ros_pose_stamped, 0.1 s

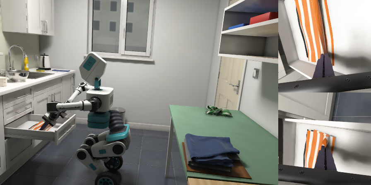R 570 -144 522, 62 -1 -78, -78 1 -62, 3. L 572 99 521, 62 -1 -78, -78 1 -62, 2. Base. Camera -404 2007 1353, 4 -98 -20, -100 -6 7
right_pose: {position: {x: 0.5696, y: -0.1438, z: 0.5218}, orientation: {x: -0.664, y: 0.671, z: -0.235, w: 0.232}}
right_gripper: {position: 0.0028}
left_pose: {position: {x: 0.5719, y: 0.0987, z: 0.5212}, orientation: {x: -0.662, y: 0.673, z: -0.234, w: 0.233}}
left_gripper: {position: 0.0022}
base: {forward: 0.0000, left: 0.0000, turn_left: 0.000}

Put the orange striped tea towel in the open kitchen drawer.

right_pose: {position: {x: 0.5675, y: -0.1442, z: 0.5182}, orientation: {x: -0.665, y: 0.671, z: -0.233, w: 0.229}}
right_gripper: {position: 0.0053}
left_pose: {position: {x: 0.5699, y: 0.0984, z: 0.5178}, orientation: {x: -0.663, y: 0.673, z: -0.233, w: 0.229}}
left_gripper: {position: 0.0028}
